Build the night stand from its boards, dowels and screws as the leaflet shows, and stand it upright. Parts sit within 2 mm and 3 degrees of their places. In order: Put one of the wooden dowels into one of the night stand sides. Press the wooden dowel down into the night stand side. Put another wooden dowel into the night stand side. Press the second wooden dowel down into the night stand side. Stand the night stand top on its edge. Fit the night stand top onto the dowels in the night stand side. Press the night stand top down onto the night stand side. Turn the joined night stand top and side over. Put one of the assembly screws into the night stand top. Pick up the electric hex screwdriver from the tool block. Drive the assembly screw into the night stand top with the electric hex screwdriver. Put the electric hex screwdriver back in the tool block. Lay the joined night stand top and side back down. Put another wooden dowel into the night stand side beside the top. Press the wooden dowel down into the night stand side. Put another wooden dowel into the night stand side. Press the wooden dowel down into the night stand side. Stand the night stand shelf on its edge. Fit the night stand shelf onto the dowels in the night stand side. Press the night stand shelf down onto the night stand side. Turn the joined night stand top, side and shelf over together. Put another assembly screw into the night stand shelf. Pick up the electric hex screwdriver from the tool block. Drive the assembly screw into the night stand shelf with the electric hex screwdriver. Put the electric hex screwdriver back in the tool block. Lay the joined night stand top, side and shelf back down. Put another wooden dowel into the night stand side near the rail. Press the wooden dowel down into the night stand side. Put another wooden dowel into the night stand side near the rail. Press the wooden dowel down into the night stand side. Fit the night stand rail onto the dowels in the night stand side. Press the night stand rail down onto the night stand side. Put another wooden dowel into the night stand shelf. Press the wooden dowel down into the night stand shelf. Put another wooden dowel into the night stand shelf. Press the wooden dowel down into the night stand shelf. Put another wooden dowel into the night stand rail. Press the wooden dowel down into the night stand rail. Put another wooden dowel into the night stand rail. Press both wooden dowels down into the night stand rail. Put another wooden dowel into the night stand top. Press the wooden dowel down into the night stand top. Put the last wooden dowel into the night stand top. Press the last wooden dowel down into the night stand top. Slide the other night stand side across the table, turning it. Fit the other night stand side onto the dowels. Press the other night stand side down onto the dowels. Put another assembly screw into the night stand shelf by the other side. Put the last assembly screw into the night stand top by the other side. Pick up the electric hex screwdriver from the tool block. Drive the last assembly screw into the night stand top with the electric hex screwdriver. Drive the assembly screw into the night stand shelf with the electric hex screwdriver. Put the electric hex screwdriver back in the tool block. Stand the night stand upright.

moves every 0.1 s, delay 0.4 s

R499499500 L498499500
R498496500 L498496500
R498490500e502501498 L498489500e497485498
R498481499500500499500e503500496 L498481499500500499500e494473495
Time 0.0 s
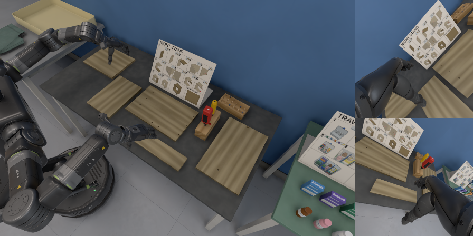C556 R455704356500600500578500562096t515488623i521606624m504606625r487607622l472604602e393657275 L416690478500600500422500437096t515512623i521394624m504394625r487393622l472396602e327669490

R498474499e505497496 L497472499e492463493
R497469499e506496498 L497469499e494463491
R498473500500500500500e506496499 L498472500e496467491
R499475501e505495500 L499476501e496471491
R500478501e503490500 L499478500e496474492
R499479500e501485500 L499481500e497476493
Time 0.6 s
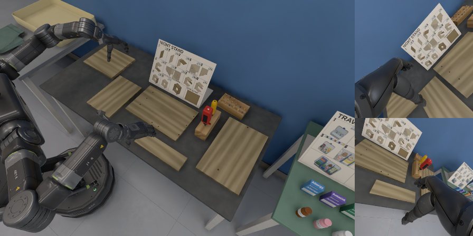C556 R455698356500600500578499562096t515488623i521606624m504606625r487607622l472604602e393656274 L415683478500600500422500437096t515512623i521394624m504394625r487393622l472396602e325661489

R498480500e499480499 L499481500e498478494
R498479500e498474499 L498480501e498477494
R499477501e497467500 L498477501e497473494
R499479501e497468500 L499479501e498475494
R499480501e498470500 L499481500e499477494
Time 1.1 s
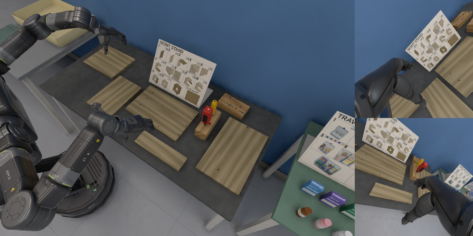C556 R455687355500600500578500562096t515488623i521606624m504606625r487607622l472604602e395652274 L415672477500600500422500437096t515512623i521394624m504394625r487393622l472396602e323646485

R499477501e498468500 L499479500e499474494
R499475501e498466501 L499477501e498471494
R499478500500500500500e498469501 L499478501500500500500e499473494
R499484500e499476501 L499484501e499478496
Re500486500 Le500486498
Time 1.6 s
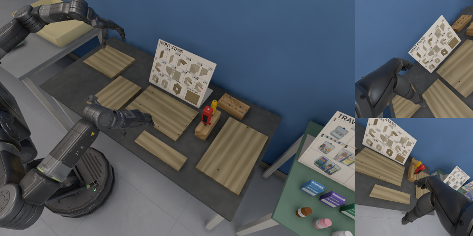C556 R455677355500600500578500562096t515488623i521606624m504606625r487607622l472604602e394638274 L415662478500600500422500437096t515512623i521394624m504394625r487393622l472396602e322635482

hold
R499499501
hold
hold
hold
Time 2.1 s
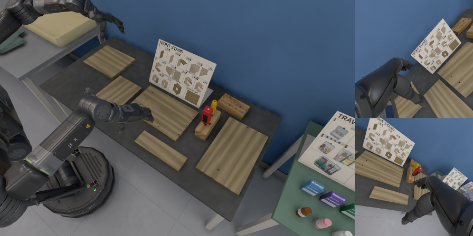C556 R455669356500600500578500563096t515488623i521606624m504606625r487607622l472604602e394624274 L416654478500600500422500437096t515512623i521394624m504394625r487393622l472396602e321623480

R498498500
L498500498499500499500
L499502496496499498500
L500504492492499497500
L500505487487498496500e498503503
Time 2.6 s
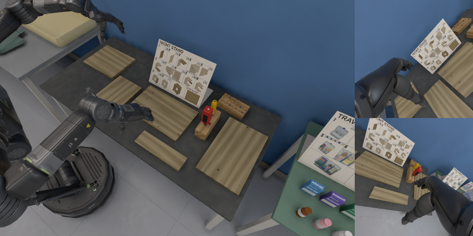C556 R455669356500600500578500563096t515488623i521606624m504606625r487607622l472604602e394624274 L416655478500600500422500437096t515512623i521394624m504394625r487393622l472396602e320623481

L500506482483497494500e494504506
L500506479479496493500e491506508
L500506475474494492500e490511510
L499505470469493492500e488512511
L497501468465491493500e486514512
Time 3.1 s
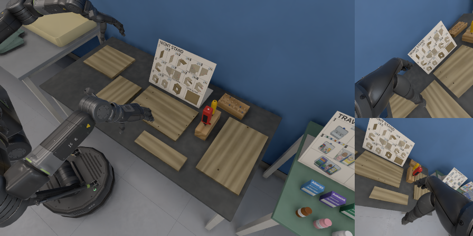C556 R455669356500600500578500563096t515488623i521606624m504606625r487607622l472604602e394624274 L416656475503599491423496436096t515512623i521394624m504394625r487393622l472396602e320625482

L495497466461489494500e485515512
L493491466456487495500e482516514
L490485468452486497500e480517514
L488478471447484499500e479517514
L487470476444483502500e478517513
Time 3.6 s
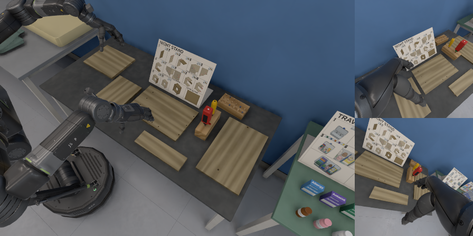C556 R455669356500600500578500563096t515488623i521606624m504606625r487607622l472604602e394624274 L417659460518585450428476434096t515512623i521394624m504394625r487393622l472396602e315629487

L486465483441483505500e477518512
L485458491438483508500e474517512
L484454500436483510500e473515511
L484453510437485511500e475513509
L485449519436486511500e474509508
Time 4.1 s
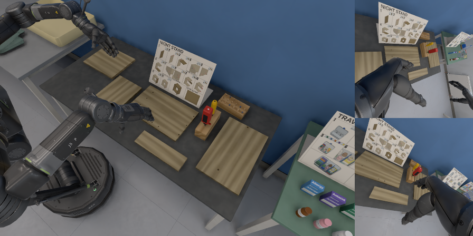C556 R455669356500600500578500563096t515488623i521606624m504606625r487607622l472604602e394624274 L414649444539524411442432456096t515512623i521394624m504394625r487393622l472396602e305637493

L485450528437487511500e475505507
L486453535438487511500e476504506
L487456540440488510500e478501505
L487463543442488510500
L486470546443488510500
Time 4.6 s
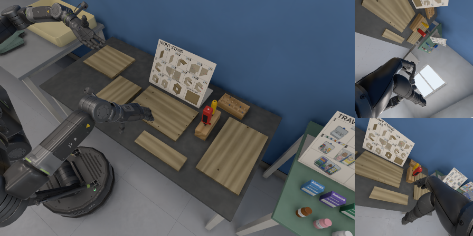C556 R455669356500600500578500563096t515488623i521606624m504606625r487607622l472604602e394624274 L409624446564450442459414530096t515512623i521394624m504394625r487393622l472396602e293643498

L483478547445487510500
L481488547445487511500e481495502
L478497544447487512500e482494501
L475507541448487514500e480493501
L471515536449487514500e478495501
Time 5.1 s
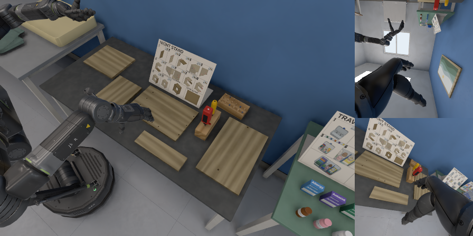C556 R455669356500600500578500563096t515488623i521606624m504606625r487607622l472604602e394624274 L404605467580443518458468585096t515512623i521394624m504394625r487393622l472396602e282642501

L467522530450486515500
L462523524452485515500
L458527517454485516500
L454528510457485516500
L453528503460486516500
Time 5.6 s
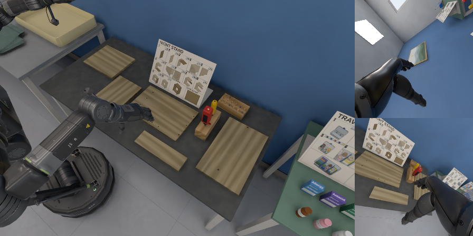C556 R455669356500600500578500563096t515488623i521606624m504606625r487607622l472604602e394624274 L393607490577500564439531573096t515512623i521394624m504394625r487393622l472396602e272639501

L452526497464486516500
L452525492467487516500
L452522488471488515500e483501497
L453519486474489515500e484499496
L456516485477490515500e486500497
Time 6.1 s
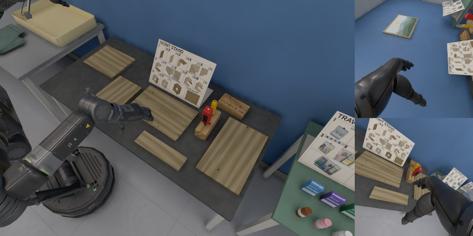C556 R455669356500600500578500563096t515488623i521606624m504606625r487607622l472604602e394624274 L373623497553565555416549522096t515512623i521394624m504394625r487393622l472396602e261636501

L459513485480491514500
L463511486484492513500
L467509487487493512500
L471506489489494511500
L477505491491495509500
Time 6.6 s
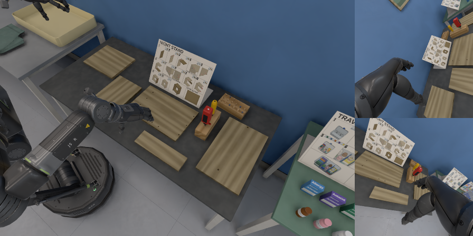C556 R455669356500600500578500563096t515488623i521606624m504606625r487607622l472604602e394624274 L349635490524594524405528485096t515512623i521394624m504394625r487393622l472396602e251636499

L482503493494497506500
L488502495496498504500
L493501498498499503500
hold
hold
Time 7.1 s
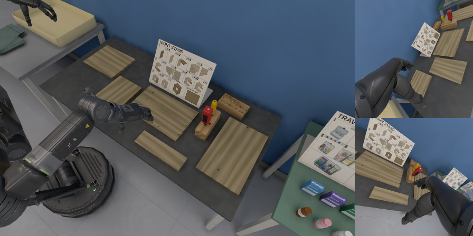C556 R455669356500600500578500563096t515488623i521606624m504606625r487607622l472604602e394624274 L333639483504600504405505470096t515512623i521394624m504394625r487393622l472396602e246635498

hold
L500499500
hold
L501510500
L502525501
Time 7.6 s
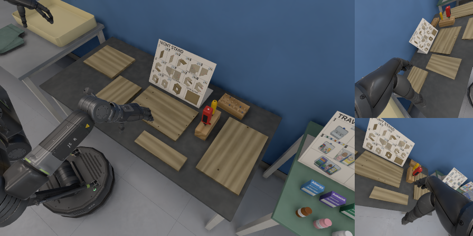C556 R455669356500600500578500563096t515488623i521606624m504606625r487607622l472604602e394624274 L329640482500600500405500468096t515512623i521394624m504394625r487393622l472396602e245635497

L503534502
L503532502
L502521501
L501510500
hold
hold
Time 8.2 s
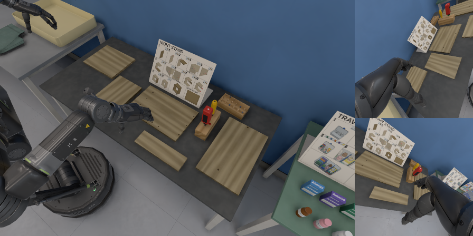C556 R455669356500600500578500563096t515488623i521606624m504606625r487607622l472604602e394624274 L330649482500600501405500468096t515512623i521394624m504394625r487393622l472396602e242638497

hold
hold
L500499501
L500499502
hold
L500499501
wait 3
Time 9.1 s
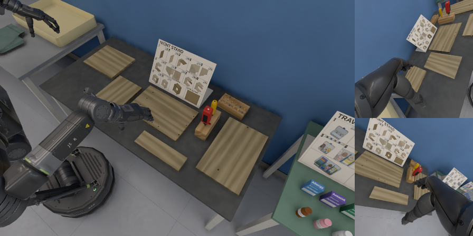C556 R455669356500600500578500563096t515488623i521606624m504606625r487607622l472604602e394624274 L330653482500600500405500468096t515512623i521394624m504394625r487393622l472396602e240640496

Rr500497501
Ri501500500m501500500r500476499l501488505
Ri502500500m502500500r501442481l505457504
Ri502500500r502441455l507438480
Rr503463451l505451456
Rl503479459
Rl501498479
Rr500500497l500501492
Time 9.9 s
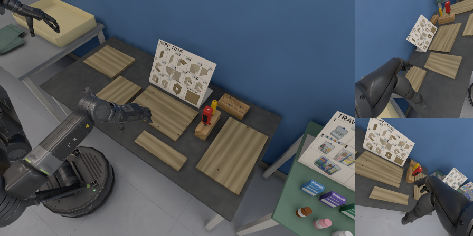C556 R455669356500600500578500563096t515488623i522605624m505606625r487576619l474587608e394624274 L330653482500600500405500468096t515512623i521394624m504394625r487393622l472396602e240640496

Rr500500498 B501499501
Rr500500498l500501497 B504496506
Rr500500498 B510489514
Rr500500498 B518482523
B525475531
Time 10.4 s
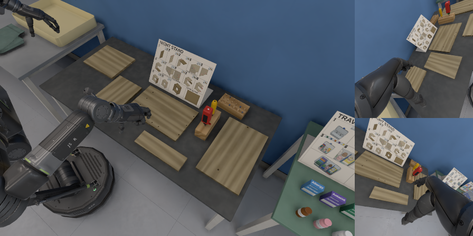C556 R455669356500600500578500563096t515488623i523606624m506606625r490539570l479538563e394624274 L330653482500600500405500468096t515512623i521394624m504394625r487393622l472396602e240640496

Rr500501499 B532469539
Rr500501499 B537464545
B542460551
B546457556
B549455561
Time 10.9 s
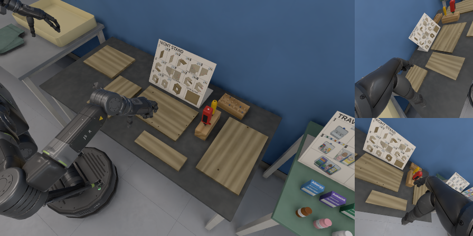C556 R464668364501600500574499567096t515488623i523606624m506606625r490539567l479539560e409624279 L332653483500600500408500462096t515512623i521394624m504394625r487393622l472396602e243640491

B551453563
B552452564
B552452563
B550453561
B549454560
